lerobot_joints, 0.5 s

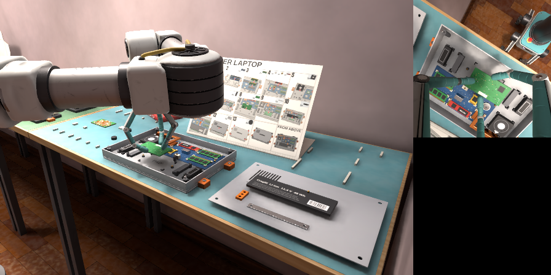R joints 100 61 -88 114 -90 100 143, 454 -259 49, -1 -12 -99, 0 99 -12, 47, tips 0 -25 181, 30 13 183, -30 13 183. Torso joints 264. Base. Camera -113 -816 418, 76 52 -39, 56 -83 -1
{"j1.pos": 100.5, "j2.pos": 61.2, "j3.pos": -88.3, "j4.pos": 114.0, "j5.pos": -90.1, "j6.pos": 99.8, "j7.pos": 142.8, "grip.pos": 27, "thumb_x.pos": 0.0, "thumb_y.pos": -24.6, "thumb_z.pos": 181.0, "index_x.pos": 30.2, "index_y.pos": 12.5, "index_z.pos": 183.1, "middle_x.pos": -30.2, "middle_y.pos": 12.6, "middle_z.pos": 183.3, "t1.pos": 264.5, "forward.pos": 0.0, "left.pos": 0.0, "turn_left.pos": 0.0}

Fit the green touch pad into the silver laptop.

{"j1.pos": 98.2, "j2.pos": 63.2, "j3.pos": -89.1, "j4.pos": 114.5, "j5.pos": -92.6, "j6.pos": 97.6, "j7.pos": 143.7, "grip.pos": 19, "thumb_x.pos": 0.0, "thumb_y.pos": -24.6, "thumb_z.pos": 181.0, "index_x.pos": 17.2, "index_y.pos": 9.9, "index_z.pos": 179.3, "middle_x.pos": -17.1, "middle_y.pos": 9.9, "middle_z.pos": 179.5, "t1.pos": 264.5, "forward.pos": -0.1, "left.pos": -0.2, "turn_left.pos": 0.0}
